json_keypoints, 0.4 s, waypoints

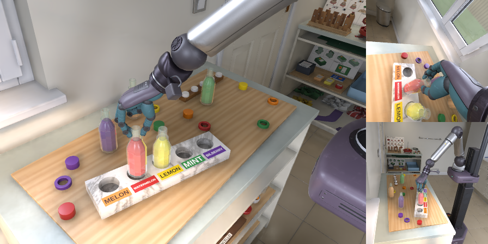R 523 295 1035, 0 0 -100, 74 67 0, 16, tips 15 32 124, 24 62 125, 6 63 125, -10 42 56, -22 41 51. Base. Camera 86 649 1491, 51 -62 -60, -73 -68 7
{"arm": {"points": [524.1, 294.8, 1154.8, 510.2, 282.9, 1034.8, 536.7, 307.1, 1034.7], "thumb": [14.8, 31.8, 123.7], "index": [23.9, 62.3, 125.0], "middle": [6.4, 63.1, 125.0], "ring": [-9.9, 42.2, 56.2], "little": [-21.7, 41.1, 50.9]}, "base": [0.0, 0.0, 0.000]}

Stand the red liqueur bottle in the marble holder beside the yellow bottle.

{"arm": {"points": [525.7, 295.0, 1144.5, 517.4, 288.1, 1024.6, 532.9, 302.2, 1024.5], "thumb": [17.0, 51.4, 116.9], "index": [21.8, 52.1, 121.7], "middle": [6.0, 54.0, 121.4], "ring": [-9.9, 42.8, 55.7], "little": [-21.5, 41.7, 50.9]}, "base": [-0.1, -0.1, 0.000]}
